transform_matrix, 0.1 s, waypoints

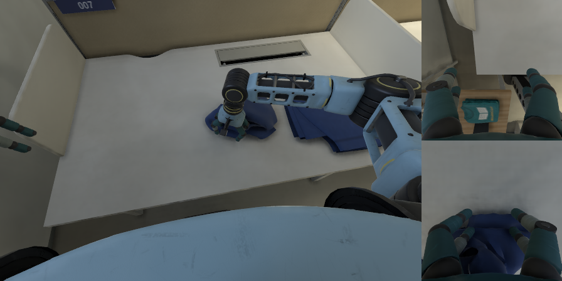R 430 -134 786, -1 0 -100, 51 86 -1, 64, tips 19 -40 131, 19 40 131, -19 40 131, -19 -40 131. L 344 397 1027, 0 0 -100, 0 -100 0, 112, tips 19 66 131, 19 -66 131, -19 -66 131, -19 66 131. Base. Head -10 62. Camera 116 -10 1336, 46 -8 -88, -17 -99 0
right matrix: -0.857 0.515 -0.007 0.430 0.515 0.857 -0.003 -0.134 0.005 -0.006 -1.000 0.786; gripper: 0.064; thumb: 0.019 -0.040 0.131; index: 0.019 0.040 0.131; middle: -0.019 0.040 0.131; ring: -0.019 -0.040 0.131
left matrix: 1.000 0.000 -0.002 0.344 0.000 -1.000 -0.002 0.397 -0.002 0.002 -1.000 1.027; gripper: 0.112; thumb: 0.019 0.066 0.131; index: 0.019 -0.066 0.131; middle: -0.019 -0.066 0.131; ring: -0.019 0.066 0.131
base: 0.000 0.000 0.000
head: -0.173 1.082

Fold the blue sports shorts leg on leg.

right matrix: -0.858 0.514 -0.004 0.430 0.514 0.858 -0.004 -0.134 0.001 -0.005 -1.000 0.769
left matrix: 1.000 0.000 -0.001 0.344 0.000 -1.000 -0.001 0.397 -0.001 0.001 -1.000 1.027
head: -0.157 1.079
